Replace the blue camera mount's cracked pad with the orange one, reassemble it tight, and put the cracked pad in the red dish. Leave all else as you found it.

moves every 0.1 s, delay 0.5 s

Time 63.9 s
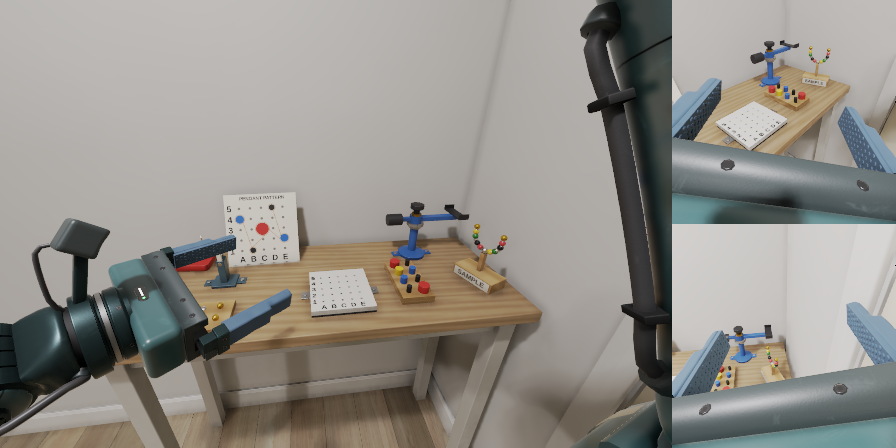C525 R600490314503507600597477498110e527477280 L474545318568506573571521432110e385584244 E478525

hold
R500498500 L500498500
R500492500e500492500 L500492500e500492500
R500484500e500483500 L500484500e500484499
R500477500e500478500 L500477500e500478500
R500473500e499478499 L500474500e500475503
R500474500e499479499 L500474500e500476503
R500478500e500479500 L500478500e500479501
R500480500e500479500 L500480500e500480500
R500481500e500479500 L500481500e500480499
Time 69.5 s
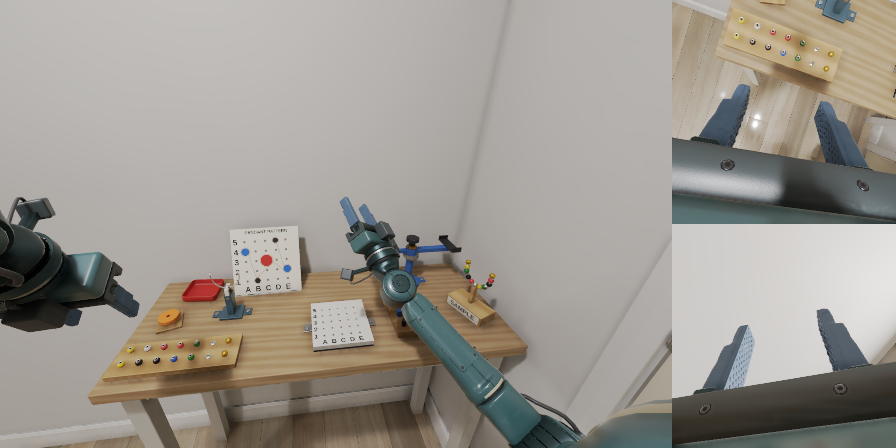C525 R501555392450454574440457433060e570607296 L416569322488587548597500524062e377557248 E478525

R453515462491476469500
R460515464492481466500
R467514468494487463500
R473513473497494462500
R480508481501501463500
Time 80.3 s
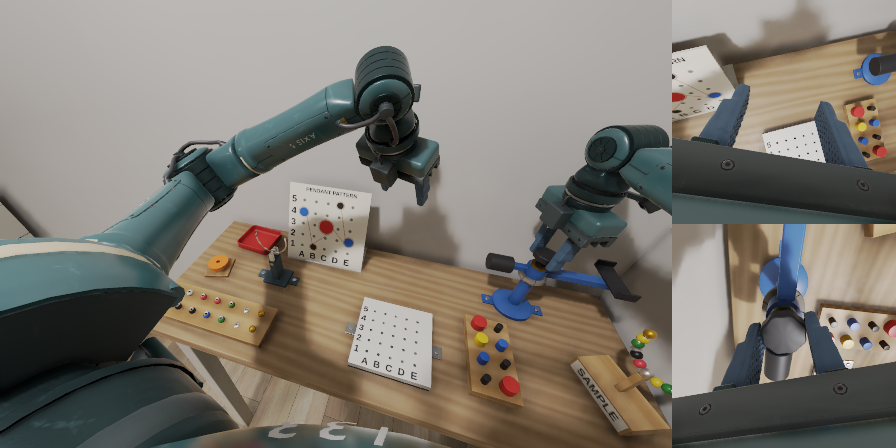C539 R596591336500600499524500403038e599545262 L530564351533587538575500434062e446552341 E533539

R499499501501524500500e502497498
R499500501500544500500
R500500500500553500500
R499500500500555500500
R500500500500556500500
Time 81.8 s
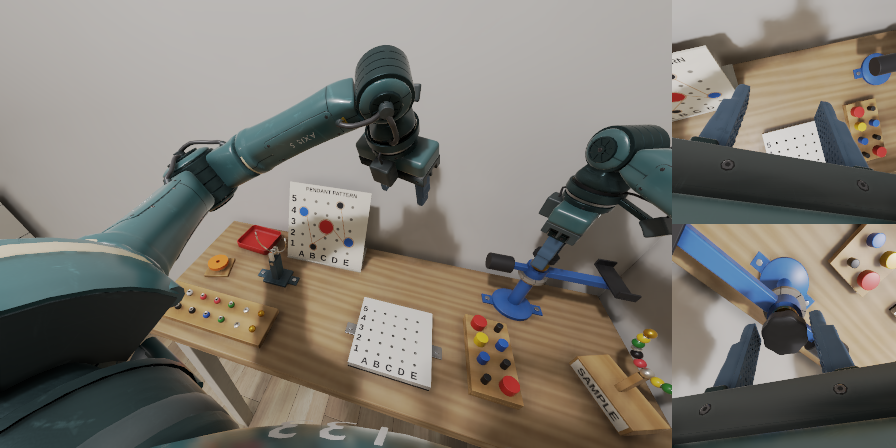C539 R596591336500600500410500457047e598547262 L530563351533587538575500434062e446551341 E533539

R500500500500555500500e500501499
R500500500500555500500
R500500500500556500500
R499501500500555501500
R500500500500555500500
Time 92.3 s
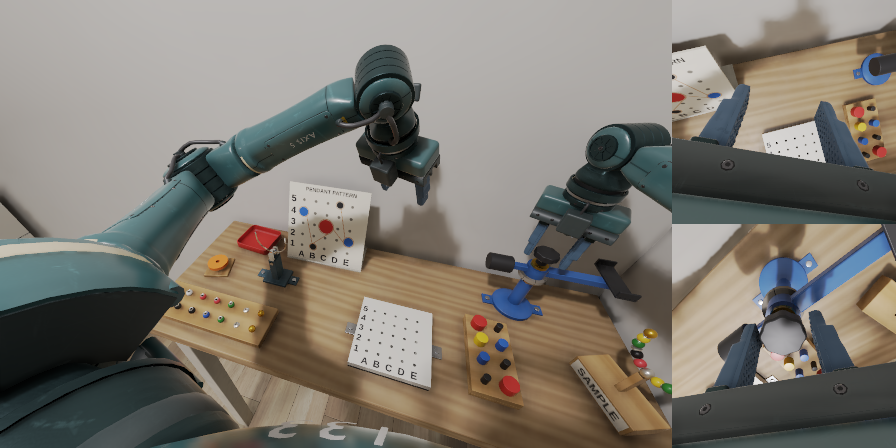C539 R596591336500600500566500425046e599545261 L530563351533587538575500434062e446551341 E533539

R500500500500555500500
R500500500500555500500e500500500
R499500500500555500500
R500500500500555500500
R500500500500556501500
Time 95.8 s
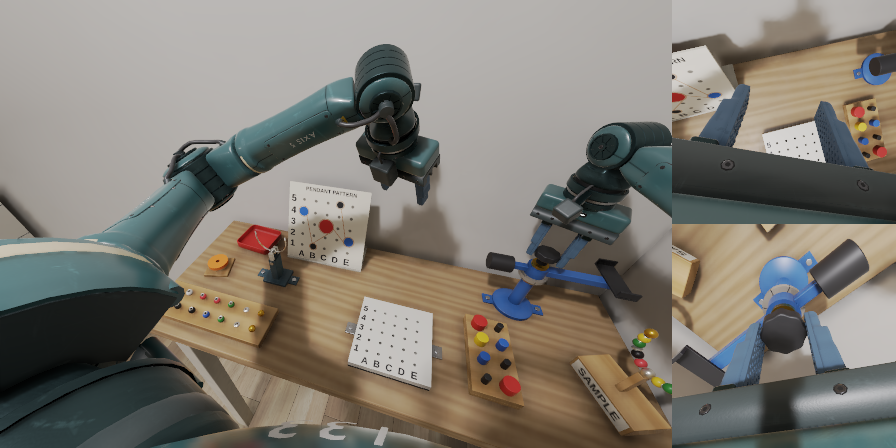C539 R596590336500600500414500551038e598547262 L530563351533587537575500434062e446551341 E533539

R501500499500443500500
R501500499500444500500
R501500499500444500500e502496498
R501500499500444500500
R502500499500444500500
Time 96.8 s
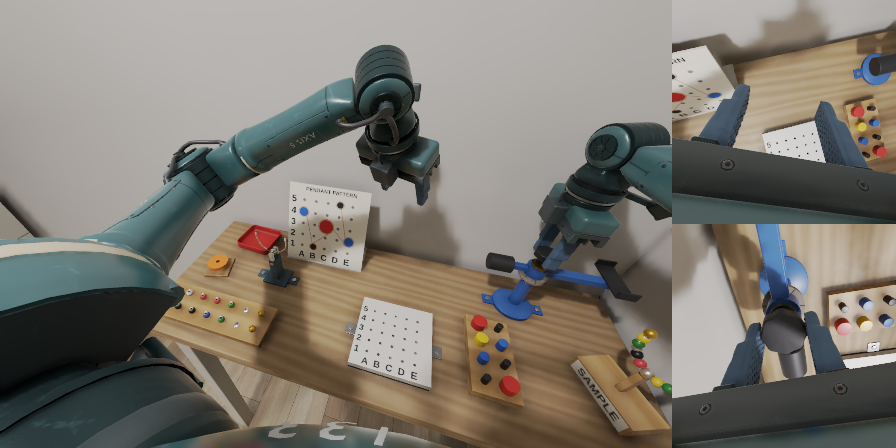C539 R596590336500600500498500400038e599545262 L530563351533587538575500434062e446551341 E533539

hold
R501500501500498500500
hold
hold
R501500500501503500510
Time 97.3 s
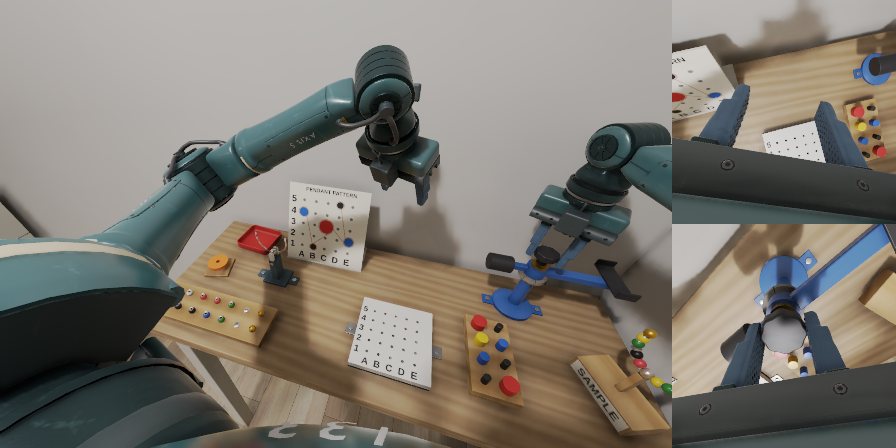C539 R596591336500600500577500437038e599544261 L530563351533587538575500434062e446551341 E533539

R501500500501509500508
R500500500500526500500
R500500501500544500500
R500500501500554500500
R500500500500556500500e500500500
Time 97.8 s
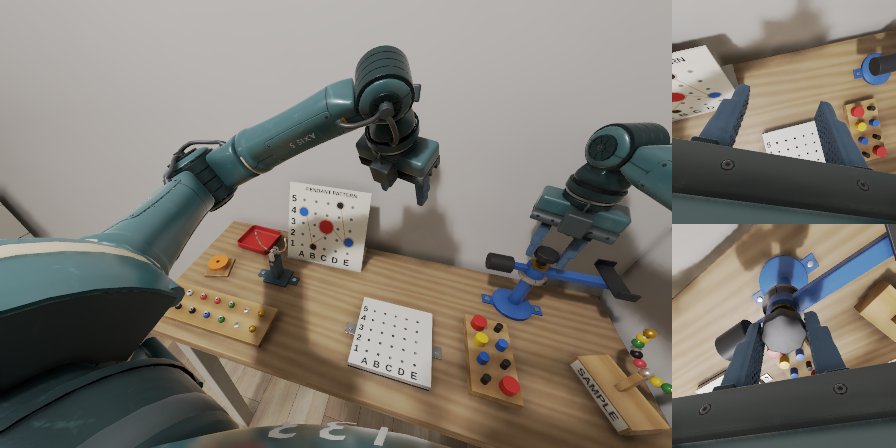C539 R596590336500600500578500437044e599544261 L530563351533587538575500434062e446551341 E533539

R500500500500556500500
R500500500500555500500
R499501500500555501500
R500500500500555501500
R500500500499555500500e499498500
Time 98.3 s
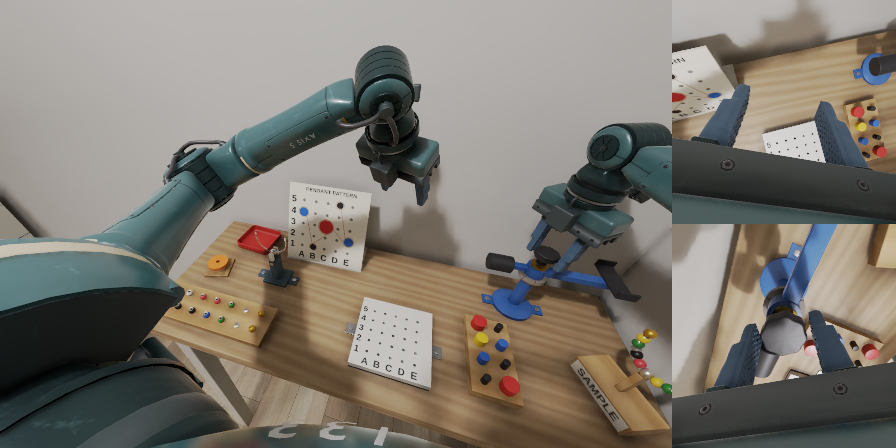C539 R596591336500600500513500401046e599545261 L530563351533587538575500434062e446551341 E533539

R500500500499556500500
R500499500500556500500
R500500499500555500500
R500500500500555500500
R500501500500555500500
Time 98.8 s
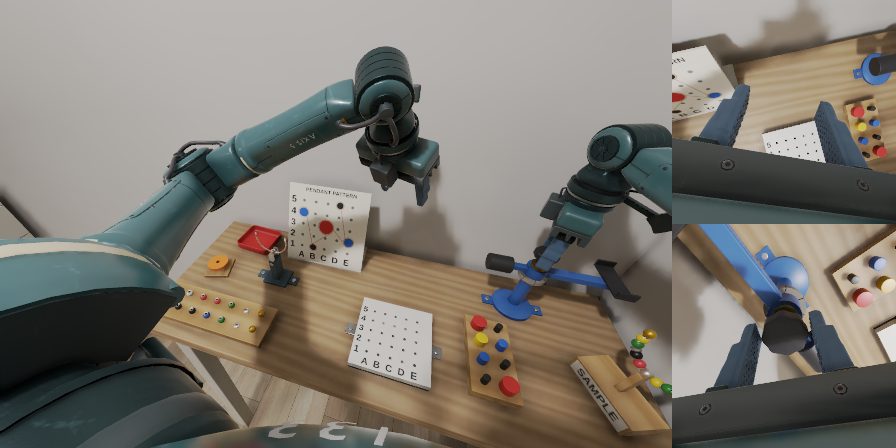C539 R596591336500600500422500437046e599546262 L530564351533587538575500434062e446552341 E533539

R500500500500555500500e500501500
R500500500500555500500
R501499500500555500500
R500500500500556501500
R500500500500555501500
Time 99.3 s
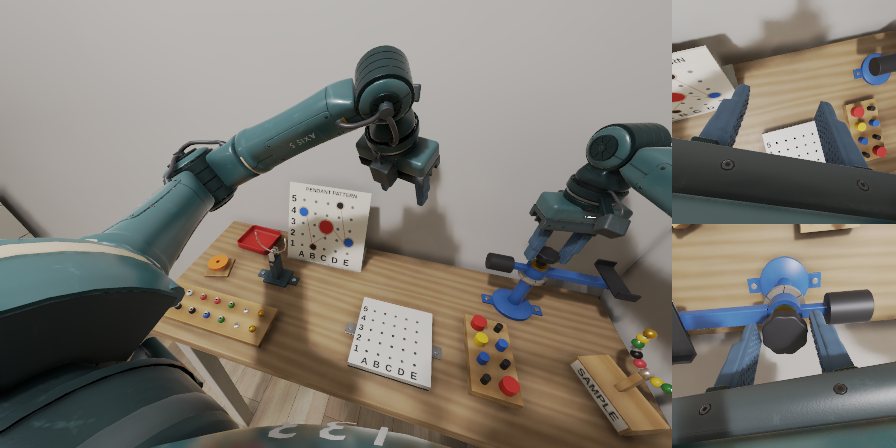C539 R596591336500600500406500534046e598547262 L530563351533587538575500434062e446551341 E533539

R500501500500555500500e500501500
R500500500500555500500
R500499500500552500484
R499500500500535500500
R500501500500513500500
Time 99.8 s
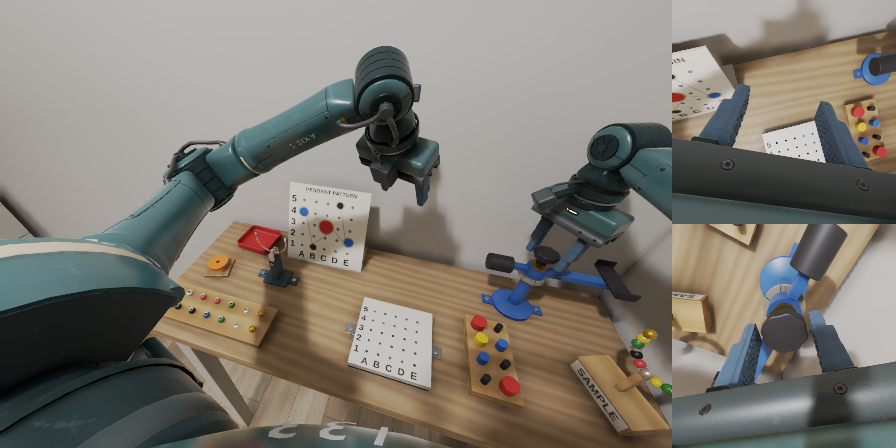C539 R596591336500600500480500598046e598549262 L530564351533587538575500434062e446552341 E533539

R500501500500483500500
R500500500500457500500
R500500500500445500500
R500500500500444500500e502494499
R499500500500444500500
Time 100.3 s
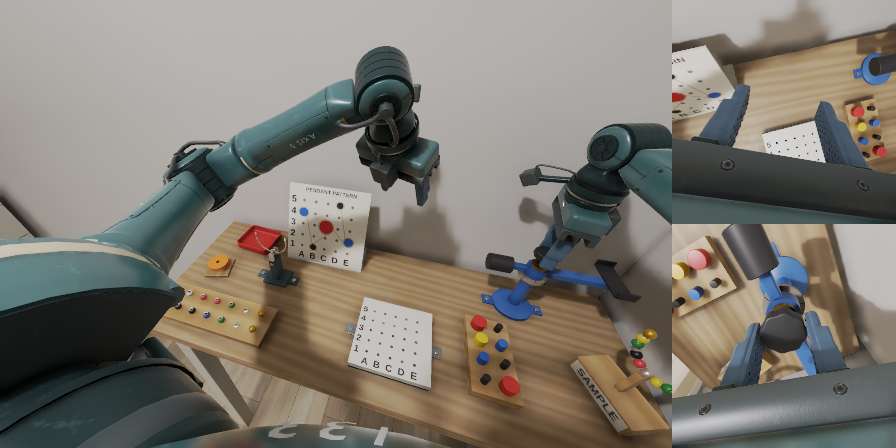C539 R596591336500600500549500587038e598550262 L530564351533587538575500434062e446552341 E533539

R499500500500443500500
R500500499500443500500
R500500499500444500500
R500500499500444500500
R500500499500443500500e502495498
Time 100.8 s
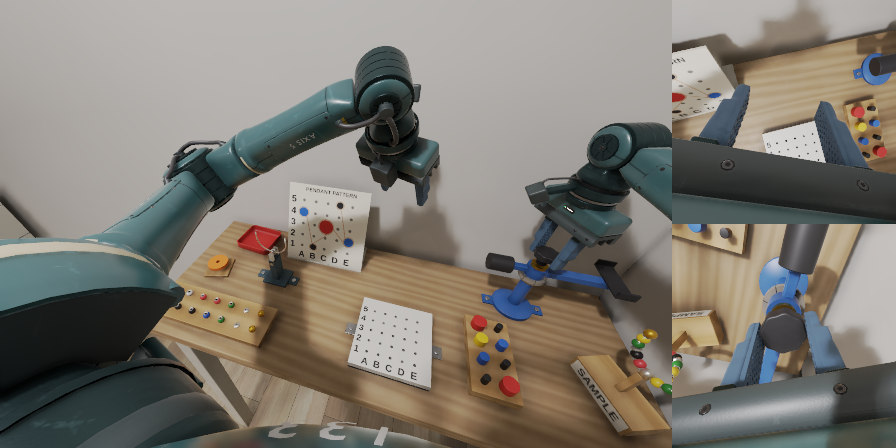C539 R596590336500600500461500592038e598548262 L530563351533587538575500434062e446551341 E533539

R500500499501443500500
R500500498501444500500
R501500498500444500500
R501500498500443500500
R501500499500444500500
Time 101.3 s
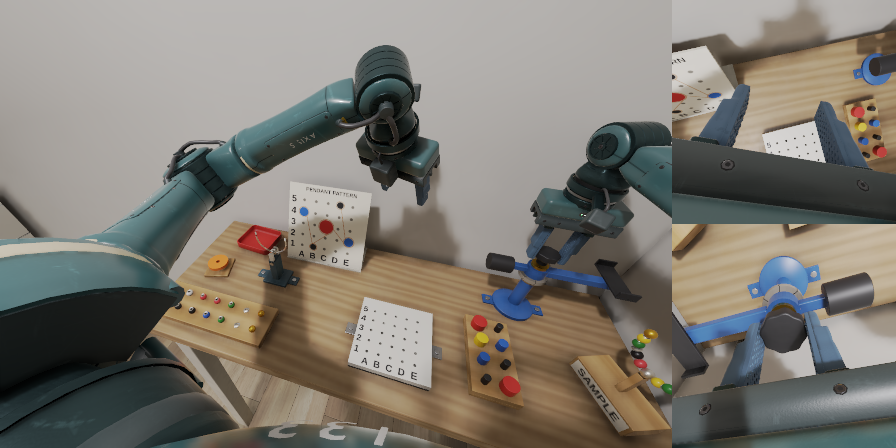C539 R596590337500600500401500512038e598546262 L530563351533587537575500434062e446551341 E533539

R502500499500444499500e501496500
R502500499500444499500
R502500499500443499500
R502500499500443499500
R502500500501444499500e502496500
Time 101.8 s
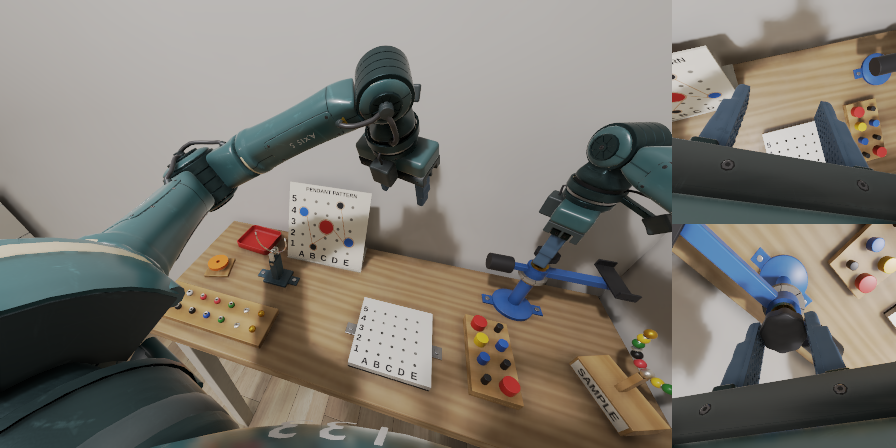C539 R596590337499600500439500420038e599546262 L530563351533587537575500434062e446551341 E533539

R502500500501444500500
R502500500501448500500
R502500500501467500500
R502500501501488500500
hold
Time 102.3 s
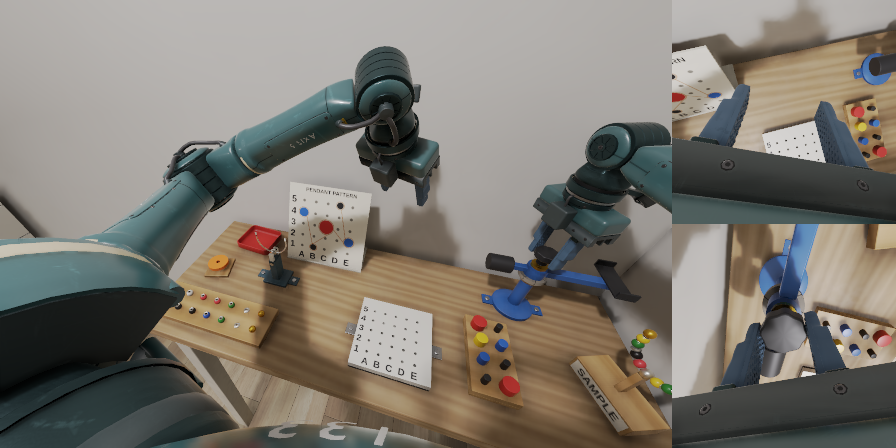C539 R596590336500600499539500408038e599544262 L530564351533587538575500434062e446552341 E533539

hold
R502501501501503500510
R502501501501508500508
R501500501501526500500
R499500500500543500500
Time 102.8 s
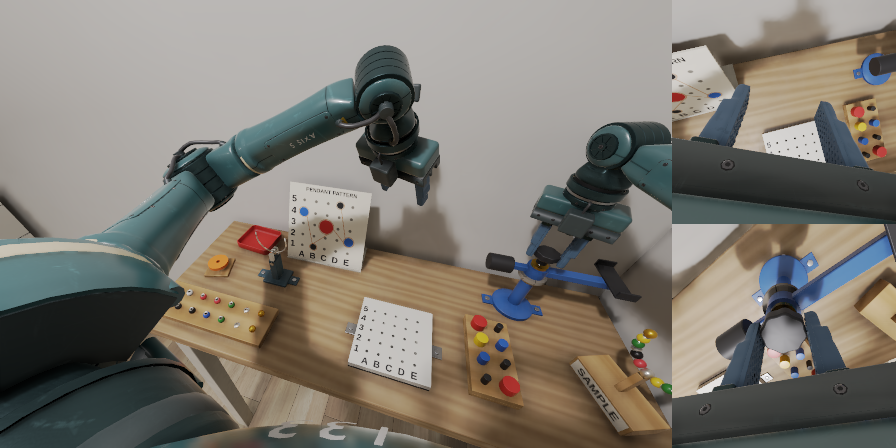C539 R596590336500600499579500438038e599544262 L530563351533587538575500434062e446551341 E533539

R499500500500551500500e500499501
R500500500500553500500
R500499500500553500500
R500500500500553500500
R500500500500553500500
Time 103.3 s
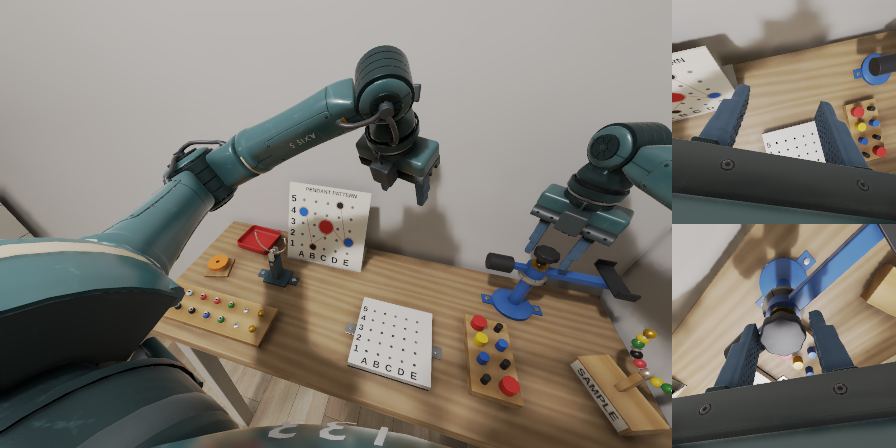C539 R596590336500600500552500415046e599545261 L530563351533587538575500434062e446551341 E533539

R500500500500553500500e500499501
R500500500500553500500
R500500500500553500500
R500500500500553501500
R500500500500553501500
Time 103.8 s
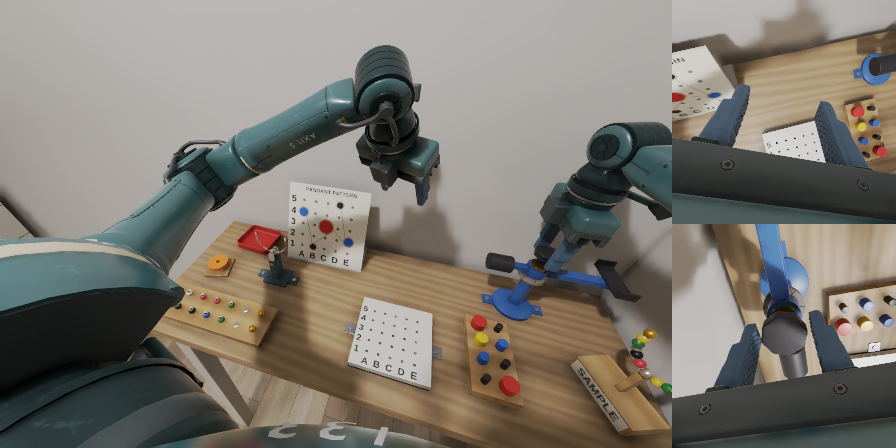C539 R596590336500600500467500405046e599545261 L530563351533587538575500434062e446551341 E533539

R500500500500553500500
R500501500499553500500e499500499
R500500500500553500500
R500499500500553500500
R500500500500553500500
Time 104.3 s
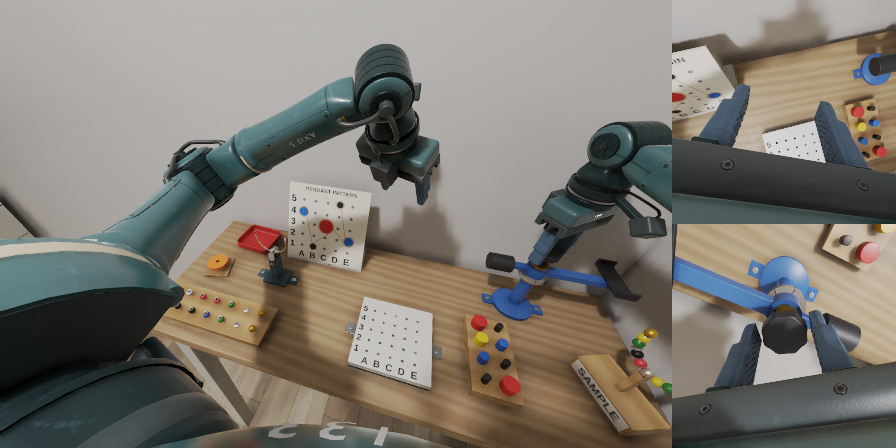C539 R596590336500600500401500484046e599546262 L530563351533587538575500434062e446551341 E533539

R500501500500553500500
R500500500500553500500
R500500500500550501484e500500500
R500500500500534500500
R500500500500512500500
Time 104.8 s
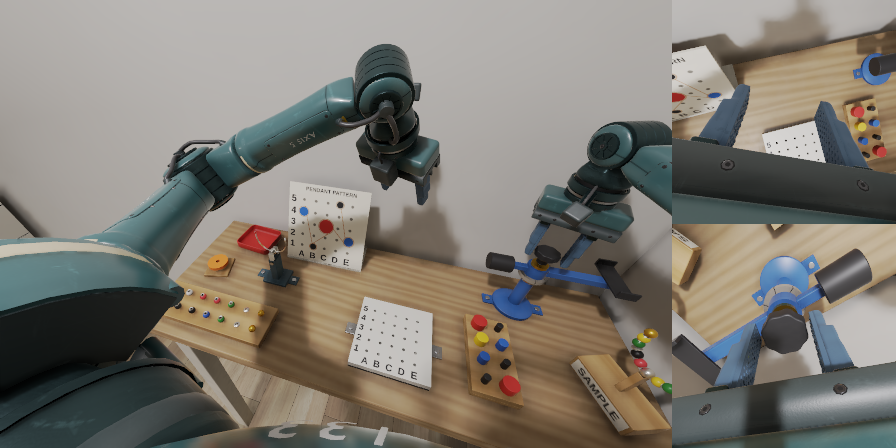C539 R596590336500600500432500573046e598547262 L530563351533587538575500434062e446551341 E533539

R500500500500483500500
R500500500500459500500
R500500500500447500500
R500500499500446500500
R500500499500446500500
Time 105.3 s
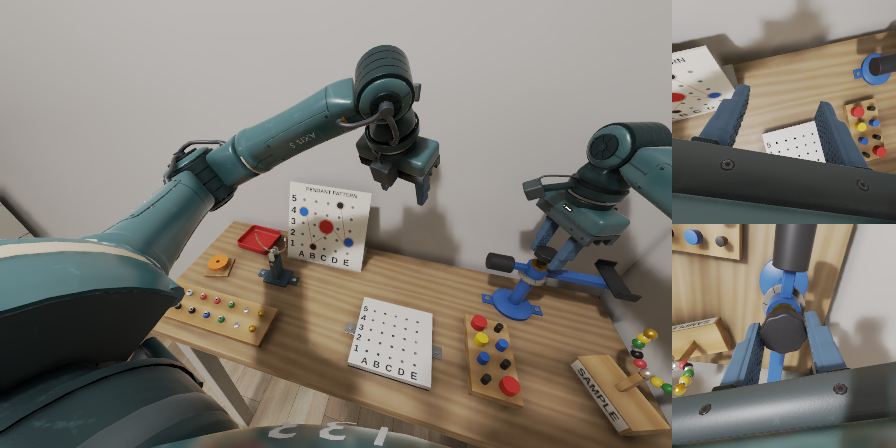C539 R596590336500600500494500600038e598548262 L530563351533587538575500434062e446551341 E533539

R500500499500446500490e502496499
R500500499500446500500
R500500499500446500500
R500500499500445500500
R501500499500445500500
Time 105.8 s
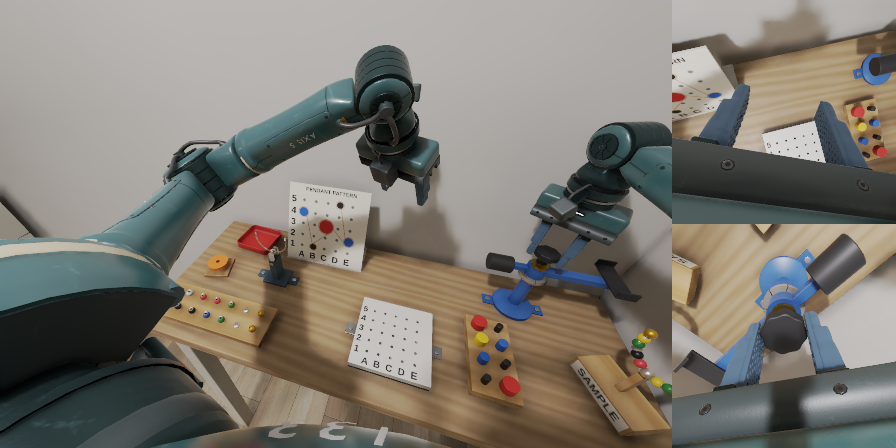C539 R596590336500600500419500558038e598547262 L530563351533587537575500434062e446551341 E533539

R501500499500446500500e502494499
R501500499500446500500
R501500499500446500500
R501500499500446500500
R501500499500446500500
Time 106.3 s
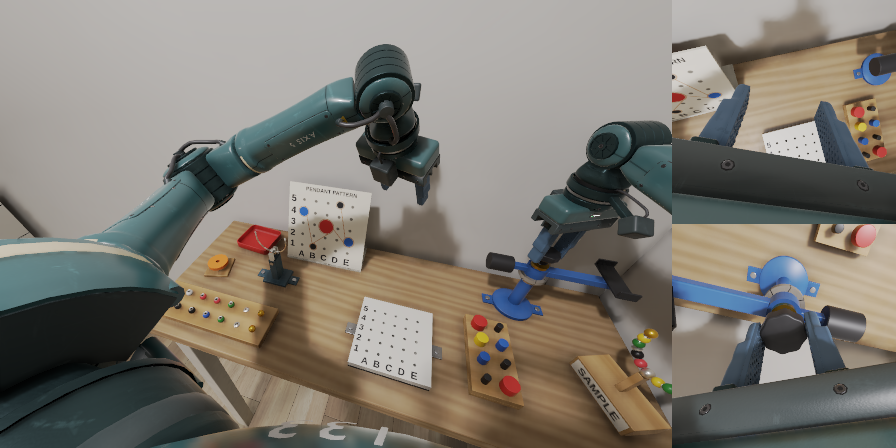C539 R596590337500600500407500462038e598546262 L530563351533587537575500434062e446551341 E533539

R502500499500446500500
R502500500500446500500
R502500500500446500500e501496498
R501500500501446500500
R501499500501449500500
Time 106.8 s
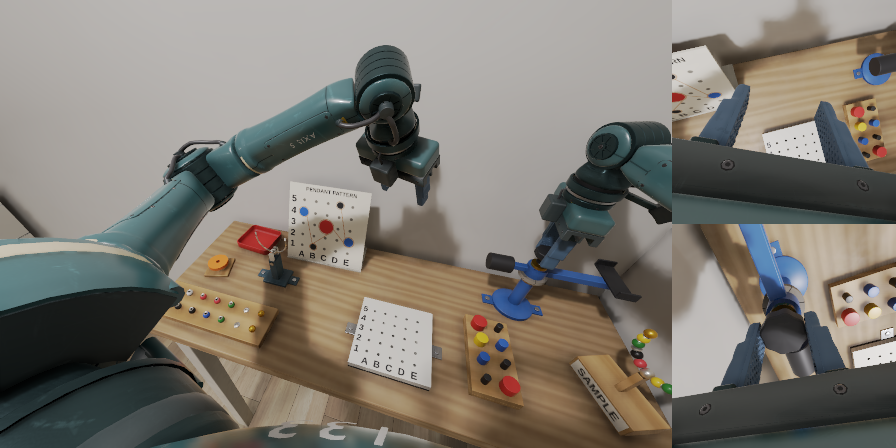C539 R596590336500600500482500402038e599545262 L530563351533587538575500434062e446551341 E533539

R501497500500468500500
R501496500500489499500
R501496500
hold
R501499500500500500500
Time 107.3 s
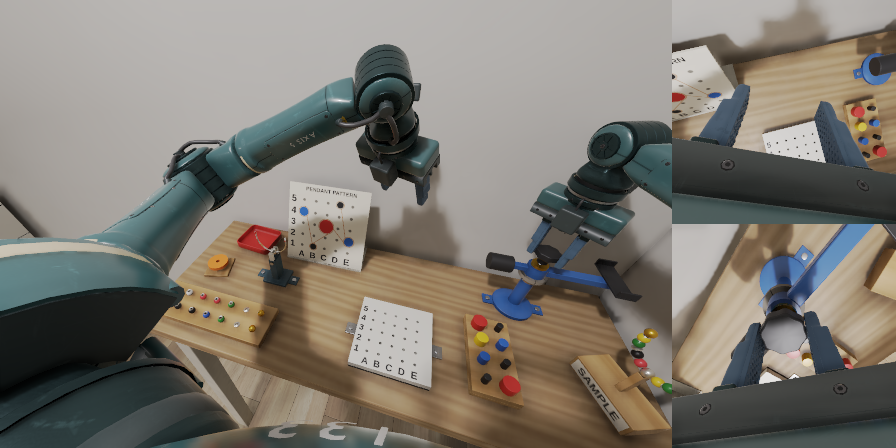C539 R596590336499600500572500430038e599544261 L530563351533587538575500434062e446551341 E533539

hold
hold
R500496501
R500492501
R500485500
R496482499500502500500
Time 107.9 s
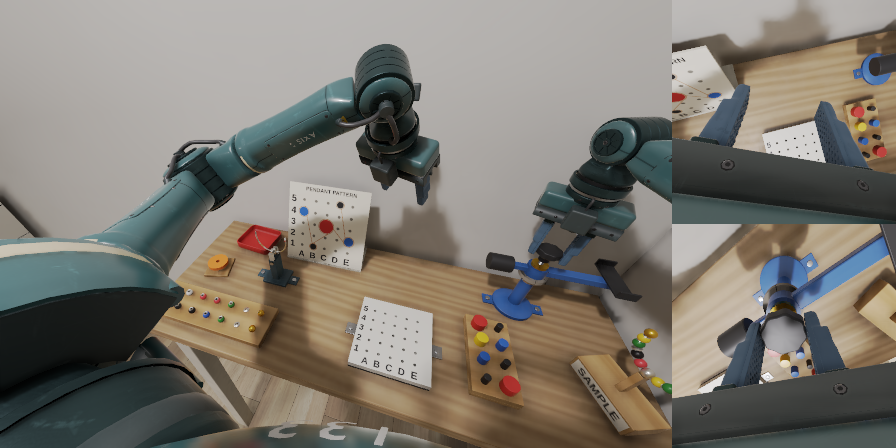C539 R596589336500600500578500438038e599543261 L530563351533587538575500434062e446551341 E533539

R488480499500505500500
R478482499500509500500
R465488499500514500500e496494503
R455495498500518501500
R450500498500521501500
R451505497499523500500
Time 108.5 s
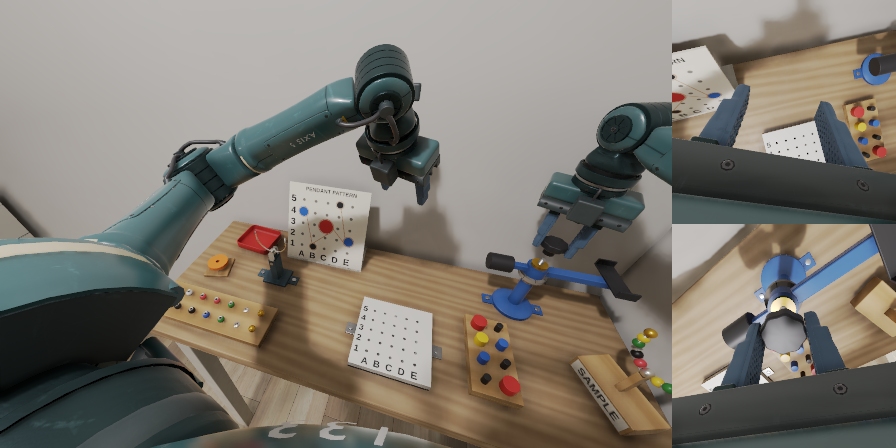C539 R595582336500600500577500436038e599539262 L530563351533587538575500434062e446551341 E533539

R458513498499523500500
R467523499500523500500
R478536499500523501500
R487545499500523501500e498523500
R493551499500523500500e499524498
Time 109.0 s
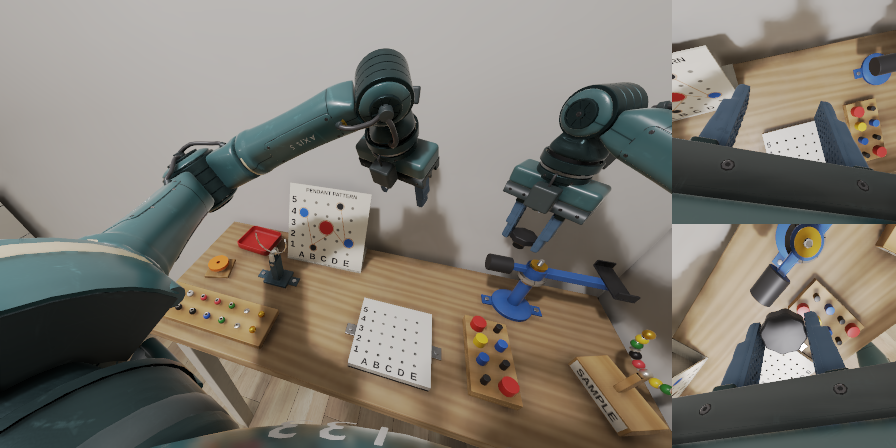C539 R574579335500600500554500416038e595541265 L530564351533587538575500434062e446552341 E533539

R495553500500523500500
R496551500500521500500
R496547500500518500500
R497537500500513500500
R499530499500509500500
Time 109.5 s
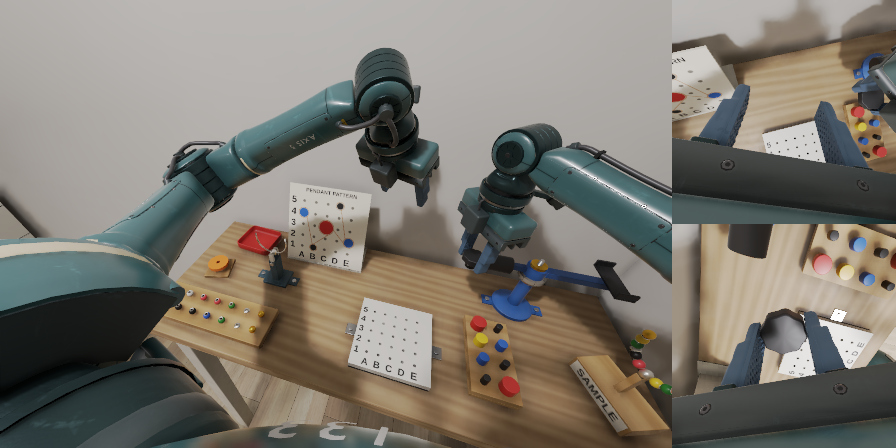C539 R560596334500600500514500401038e592551266 L530563351533587538575500434062e446552341 E533539

R500520500
R500513500
R500508500500501500500
R500505500
R500502500
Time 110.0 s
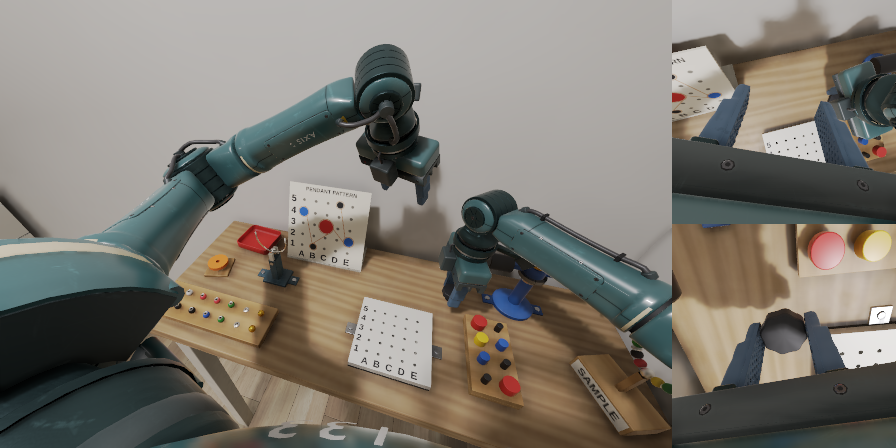C539 R558620334500600499481499402038e588563265 L530563351533587538575500434062e446551341 E533539

hold
hold
R500500500
hold
hold
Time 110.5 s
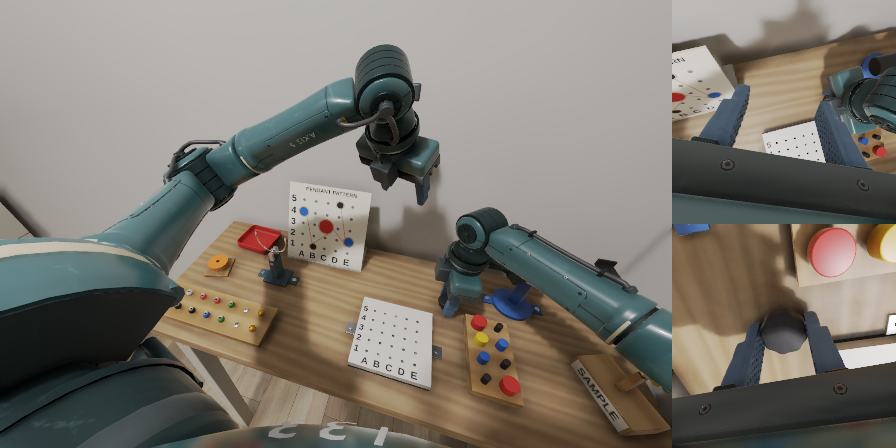C539 R558625334500600500478500402038e588565265 L530563351533587538575500434062e446551341 E533539

hold
R500500500500500500512
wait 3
R500499500
R500495500
R500488500500499499500
R501479501
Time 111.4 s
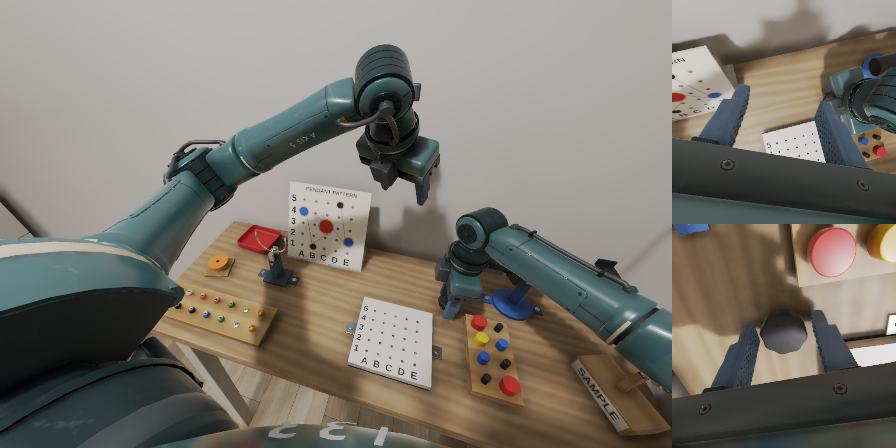C539 R558625334500600500478500402050e588565265 L530563351533587538575500434062e446551341 E533539

R503470504500498498503
R508461507501497495500
R511456510500495492500
R515452514500493489500
R519453516500493487500
R522456517500493486500
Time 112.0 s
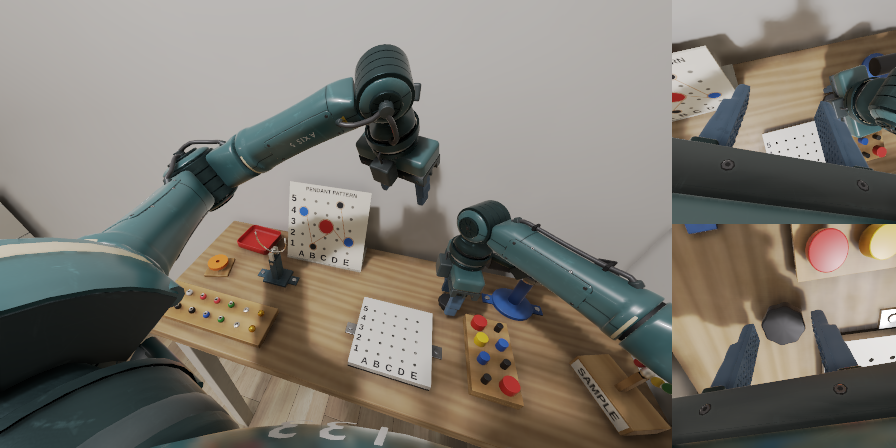C539 R559619335501600500479500402050e589561266 L530563351533587538575500434062e446551341 E533539

R527462515500492486500
R533472509500492487500
R540482501499492486500e510484494
R544491491499493486500e522489488
R543498484499493487500
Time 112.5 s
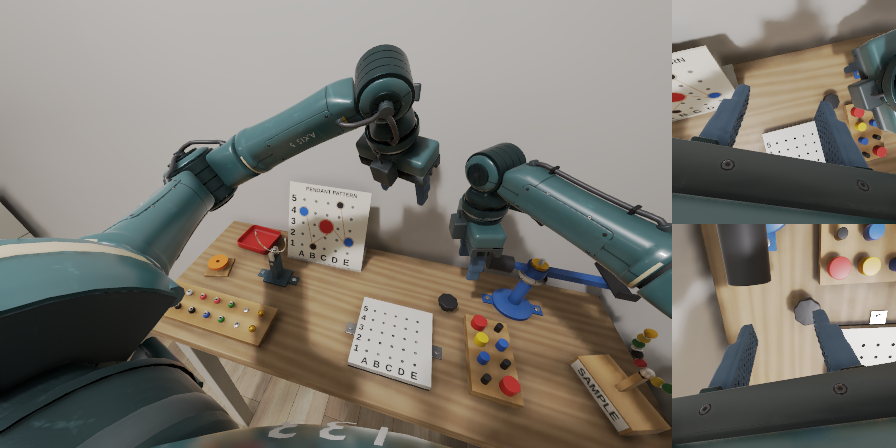C539 R567594341519598501490503401053e584545271 L530563351533587538575500434062e446551341 E533539

R538503482498494490500
R528504485498496492500
R517505490499498495500
R508504495
R503502498500500499500
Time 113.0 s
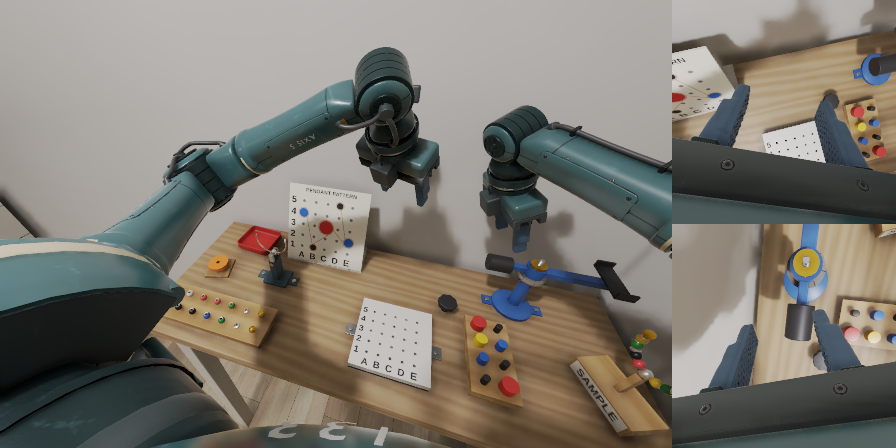C539 R586583342543590505505503400053e591538268 L530564351533587538575500434062e446552341 E533539

hold
hold
R500503500
R500507500
R500512500
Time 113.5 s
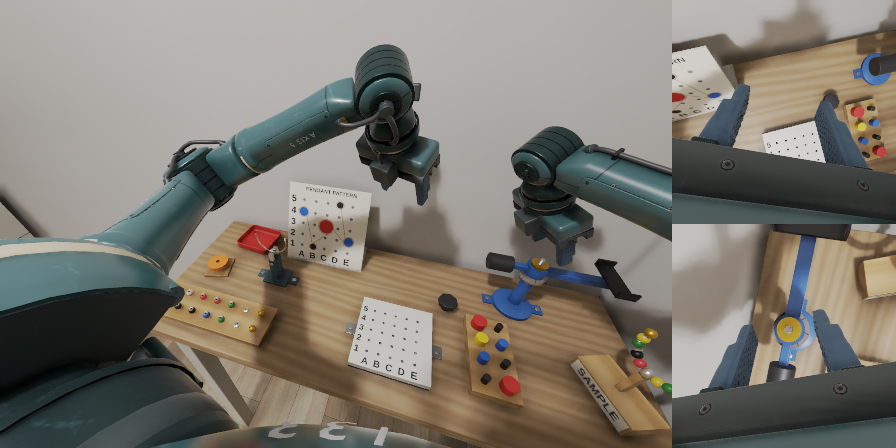C539 R597585337551586506511500401053e597538263 L530563351533587538575500434062e446551341 E533539

R501516501
R501519500
R500520500
R500516500500499500500
R500513500
